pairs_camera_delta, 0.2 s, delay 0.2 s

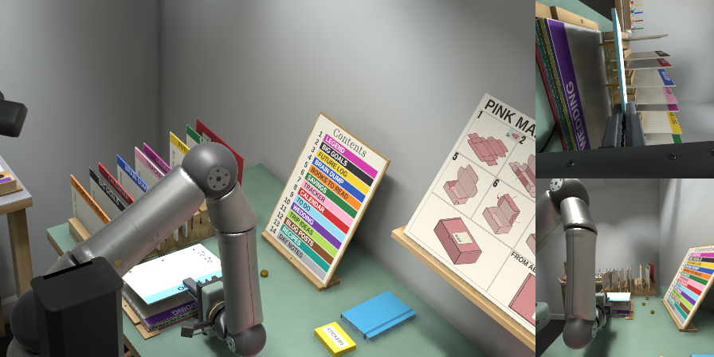R -167 228 1844, -56 -36 75, -2 -89 -45, 2. Camera 1282, 6 -84 -54

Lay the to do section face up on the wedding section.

position x=-1 y=+8 z=+5 rotation rx=+0.1 ry=+0.0 rz=+0.0 grip=-2
